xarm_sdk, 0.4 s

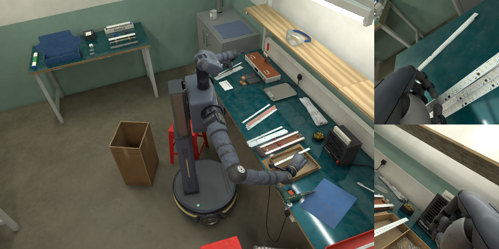R 542 -366 892, 53 47 -71, 53 47 71, 0, tips 21 44 80, 17 48 124, 6 43 74, -10 41 66, -22 39 60. L 372 774 801, 3 -7 -100, 43 -90 8, 4, tips 18 -33 106, 18 -59 108, 6 -45 66, -10 -42 59, -22 -40 53. Base. Camera -104 -1379 2293, 1 72 -70, 99 -11 -10
right.set_servo_cartesian([541.9, -365.7, 891.5, 134.9, 0.2, 131.4])
right.set_gripper_position(0)
right.move_thumb(21.2, 43.8, 80.3)
right.move_index(17.4, 47.7, 124.1)
right.move_middle(6.0, 43.4, 74.4)
right.move_ring(-10.1, 40.6, 66.0)
right.move_little(-22.4, 38.9, 59.8)
left.set_servo_cartesian([372.3, 774.1, 800.9, 175.7, -0.2, 25.3])
left.set_gripper_position(32)
left.move_thumb(17.7, -33.1, 106.4)
left.move_index(18.2, -58.7, 108.1)
left.move_middle(6.5, -44.6, 65.9)
left.move_ring(-10.4, -41.6, 58.7)
left.move_little(-21.7, -40.4, 53.1)
base.move(0.0, 0.0, 0.0)

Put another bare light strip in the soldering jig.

right.set_servo_cartesian([541.9, -365.6, 891.5, 134.9, 0.3, 131.4])
right.move_thumb(21.2, 43.8, 79.9)
right.move_index(17.3, 47.8, 124.2)
right.move_middle(5.8, 43.7, 74.7)
right.move_ring(-10.0, 40.6, 65.9)
right.move_little(-22.2, 39.0, 60.1)
left.set_servo_cartesian([367.3, 753.8, 822.7, 175.5, -0.6, 20.0])
left.set_gripper_position(0)
left.move_thumb(17.6, -35.9, 104.9)
left.move_index(18.7, -54.8, 106.2)
left.move_middle(6.5, -44.7, 65.9)
left.move_ring(-10.5, -41.8, 58.6)
left.move_little(-21.1, -40.6, 53.8)
base.move(0.1, 0.0, 0.0)
